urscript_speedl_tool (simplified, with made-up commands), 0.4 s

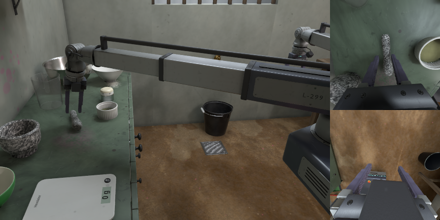R 696 490 1346, 0 100 0, 99 0 13, 80. L -365 486 943, -19 98 -1, 89 17 41, 36. Camera 1365, 0 46 89, 100 -1 0

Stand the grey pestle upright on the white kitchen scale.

right: speedl(in_tool([-0.001, -0.001, 0.089, 0.00, 0.00, 0.00]), a=5)
right: rq_move(0)
left: speedl(in_tool([-0.005, 0.017, 0.090, 0.00, 0.00, 0.00]), a=5)
left: rq_move(139)
